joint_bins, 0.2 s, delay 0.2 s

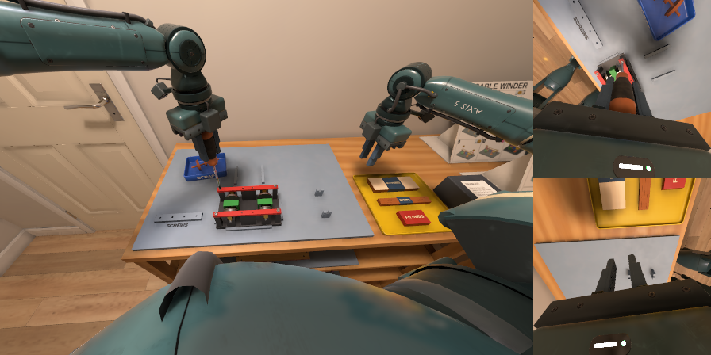R joints 76 82 -71 107 -90 96 -61, 390 -430 157, -1 0 -100, -100 8 1, 23. L joints 117 9 -112 80 119 -79 100, 475 1 222, 0 1 -100, 60 -80 -1, 29. Torso joints 391. Base. Head -18 47. Camera 104 -25 498, 65 -21 -73, -31 -95 0

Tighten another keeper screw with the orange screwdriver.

128 128 128 128 128 128 128 53 122 130 137 128 120 122 43 0 127 128 128 128 128 128
